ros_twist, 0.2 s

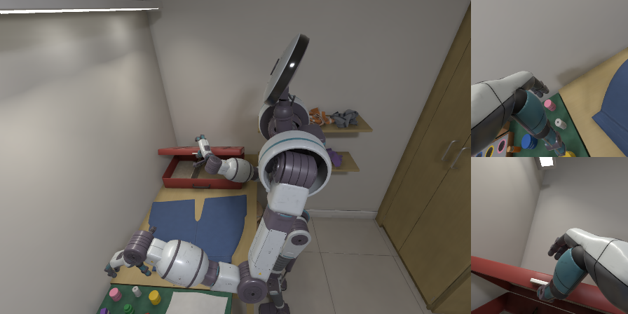R 517 -397 313, 56 -67 -50, 0 -60 80, 81, tips 21 7 153, 30 108 155, 6 108 154. L 654 348 156, 0 0 -100, -100 0 0, 119, tips 21 13 152, 30 -130 154, 6 -130 154. Base. Camera 121 803 1056, 10 -82 -56, -99 -9 -6

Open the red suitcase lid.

right_twist: {linear: {x: 0.002, y: -0.062, z: 0.087}, angular: {x: 0.11, y: 0.03, z: -0.07}}
right_gripper: {position: 0.078}
right_thumb: {thumb_x: 0.000, thumb_y: 0.000, thumb_z: 0.000}
right_index: {index_x: 0.000, index_y: 0.000, index_z: 0.000}
right_middle: {middle_x: 0.000, middle_y: 0.000, middle_z: 0.000}
left_twist: {linear: {x: 0.000, y: 0.000, z: 0.000}, angular: {x: 0.00, y: 0.00, z: 0.00}}
left_gripper: {position: 0.119}
left_thumb: {thumb_x: 0.000, thumb_y: 0.000, thumb_z: 0.000}
left_index: {index_x: 0.000, index_y: 0.000, index_z: 0.000}
left_middle: {middle_x: 0.000, middle_y: 0.000, middle_z: 0.000}
cmd_vel: {linear: {x: 0.000, y: 0.000}, angular: {z: 0.00}}
